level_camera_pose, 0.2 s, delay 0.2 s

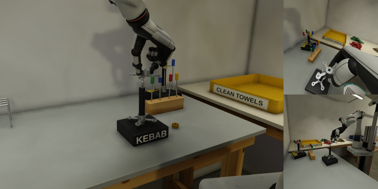R 17 155 796, -18 93 31, 87 0 49, 15, tips 21 40 176, 22 89 178, 9 64 89, -14 60 79, -31 59 72. Camera 417, 0 30 96, 100 -1 0
R504539449482593531587500549015t500500500i500500500m500500500r500500500l500500500

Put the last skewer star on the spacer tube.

R502543456483593532586499550000t501509498i501491498l501500501
